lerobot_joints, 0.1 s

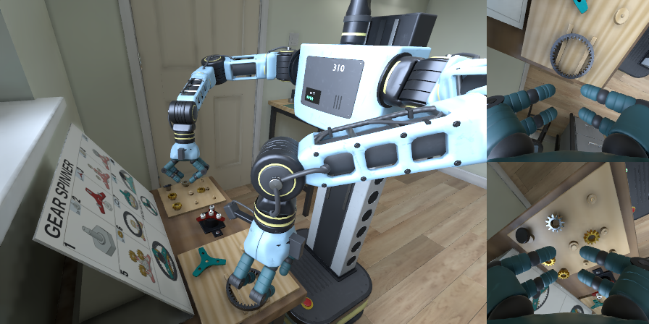R joints 85 43 -104 97 85 -64 -95, 500 -150 48, 8 15 -99, -86 51 0, 27, tips 19 -22 109, 19 22 109, -19 21 109, -19 -22 109. L joints 107 54 -125 100 96 -68 67, 481 275 86, 1 1 -100, -91 -41 -1, 29, tips 19 23 109, 19 -23 109, -19 -22 109, -19 23 109. Torso joints 602. Base. Camera 651 480 449, -44 -77 -46, -88 48 3
{"right_j1.pos": 85.0, "right_j2.pos": 43.2, "right_j3.pos": -103.6, "right_j4.pos": 96.6, "right_j5.pos": 85.3, "right_j6.pos": -63.6, "right_j7.pos": -95.1, "right_grip.pos": 24, "right_thumb_x.pos": 18.6, "right_thumb_y.pos": -21.5, "right_thumb_z.pos": 109.1, "right_index_x.pos": 18.6, "right_index_y.pos": 21.9, "right_index_z.pos": 109.3, "right_middle_x.pos": -18.6, "right_middle_y.pos": 21.2, "right_middle_z.pos": 108.8, "right_ring_x.pos": -18.6, "right_ring_y.pos": -21.8, "right_ring_z.pos": 108.8, "left_j1.pos": 107.0, "left_j2.pos": 53.6, "left_j3.pos": -124.5, "left_j4.pos": 100.1, "left_j5.pos": 96.1, "left_j6.pos": -68.0, "left_j7.pos": 66.6, "left_grip.pos": 26, "left_thumb_x.pos": 18.5, "left_thumb_y.pos": 22.8, "left_thumb_z.pos": 109.4, "left_index_x.pos": 18.6, "left_index_y.pos": -22.7, "left_index_z.pos": 109.1, "left_middle_x.pos": -18.6, "left_middle_y.pos": -22.1, "left_middle_z.pos": 109.0, "left_ring_x.pos": -18.6, "left_ring_y.pos": 22.5, "left_ring_z.pos": 109.1, "t1.pos": 602.4, "forward.pos": 0.0, "left.pos": 0.0, "turn_left.pos": 0.0}

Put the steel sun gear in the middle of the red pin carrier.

{"right_j1.pos": 83.5, "right_j2.pos": 46.3, "right_j3.pos": -104.6, "right_j4.pos": 95.8, "right_j5.pos": 83.6, "right_j6.pos": -61.4, "right_j7.pos": -93.9, "right_grip.pos": 24, "right_thumb_x.pos": 18.6, "right_thumb_y.pos": -21.6, "right_thumb_z.pos": 109.0, "right_index_x.pos": 18.6, "right_index_y.pos": 22.0, "right_index_z.pos": 109.2, "right_middle_x.pos": -18.6, "right_middle_y.pos": 20.5, "right_middle_z.pos": 108.5, "right_ring_x.pos": -18.6, "right_ring_y.pos": -21.9, "right_ring_z.pos": 108.7, "left_j1.pos": 107.0, "left_j2.pos": 53.6, "left_j3.pos": -124.5, "left_j4.pos": 100.1, "left_j5.pos": 96.1, "left_j6.pos": -68.1, "left_j7.pos": 66.5, "left_grip.pos": 26, "left_thumb_x.pos": 18.6, "left_thumb_y.pos": 22.8, "left_thumb_z.pos": 109.3, "left_index_x.pos": 18.6, "left_index_y.pos": -22.1, "left_index_z.pos": 108.9, "left_middle_x.pos": -18.6, "left_middle_y.pos": -21.6, "left_middle_z.pos": 108.8, "left_ring_x.pos": -18.6, "left_ring_y.pos": 22.4, "left_ring_z.pos": 109.0, "t1.pos": 602.2, "forward.pos": 0.0, "left.pos": 0.0, "turn_left.pos": 0.0}
